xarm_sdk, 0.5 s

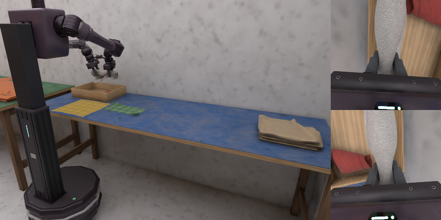R 598 -51 192, 32 21 -93, 95 0 32, 26. L 597 85 191, 31 -21 -93, -95 0 -32, 27. Base. Camera -946 -1266 576, 85 39 -35, 41 -91 0
right.set_servo_cartesian([597.5, -50.6, 191.8, 160.7, -11.4, 94.0])
right.set_gripper_position(199)
left.set_servo_cartesian([596.8, 84.8, 191.4, -160.9, -11.4, -93.7])
left.set_gripper_position(210)
base.move(0.0, 0.0, 0.0)

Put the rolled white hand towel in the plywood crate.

right.set_servo_cartesian([603.8, -16.1, 192.3, 160.8, -11.3, 94.5])
right.set_gripper_position(191)
left.set_servo_cartesian([602.4, 119.1, 192.2, -160.5, -11.6, -93.3])
left.set_gripper_position(207)
base.move(0.0, -0.1, 0.0)
